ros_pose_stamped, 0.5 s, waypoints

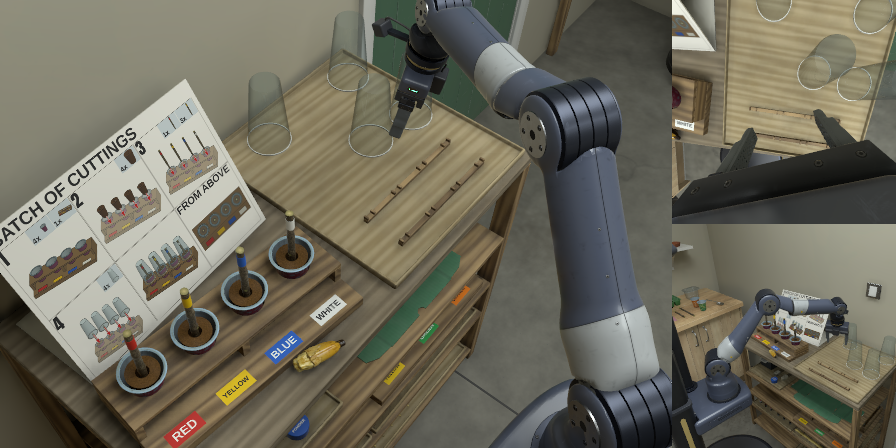R 633 -224 194, 18 10 -98, 49 -87 0, 84. Base. Camera 29 550 1139, 43 -44 -79, -71 -71 1
pose: {position: {x: 0.6327, y: -0.2236, z: 0.1944}, orientation: {x: -0.963, y: -0.250, z: -0.098, w: 0.027}}
gripper: {position: 0.0837}
base: {forward: 0.0000, left: 0.0000, turn_left: 0.000}

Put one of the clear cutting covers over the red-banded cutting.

pose: {position: {x: 0.6312, y: -0.2228, z: 0.1955}, orientation: {x: -0.963, y: -0.250, z: -0.099, w: 0.027}}
base: {forward: 0.0342, left: -0.0164, turn_left: 0.000}
